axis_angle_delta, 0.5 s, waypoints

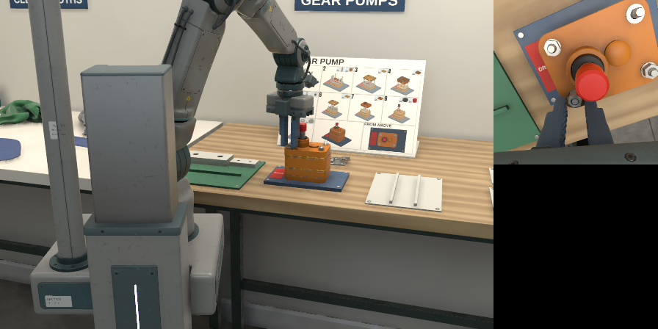R 315 -291 104, 0 0 -100, -56 -83 0, 18. Camera -1068 -212 492, 95 2 -31, 2 -100 -1

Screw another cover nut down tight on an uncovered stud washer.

position: -0.1 -0.4 0.0; rotation: 0.00 0.00 1.00 36.5
